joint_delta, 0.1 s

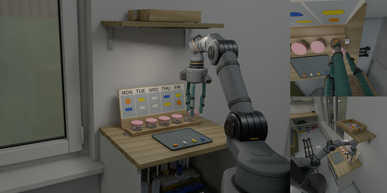R joints 75 -12 35 61 -31 101 -87, 297 -531 869, -1 1 -100, -11 -99 -1, 50. Torso joints 565. Base. Camera 183 742 1253, 26 -93 -25, -96 -27 2

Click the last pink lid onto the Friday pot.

R479512538435486531493498 B500500500
